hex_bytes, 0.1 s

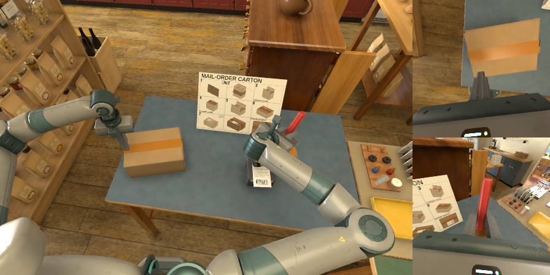R 314 746 533, 65 51 57, 65 1 -76, 22. L -347 826 522, 0 100 -3, 99 0 13, 0. Base. Camera 1029, -1 82 57, 100 2 0

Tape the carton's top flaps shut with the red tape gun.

7E38A889B749783970FFF800800800800800800FFF800800800
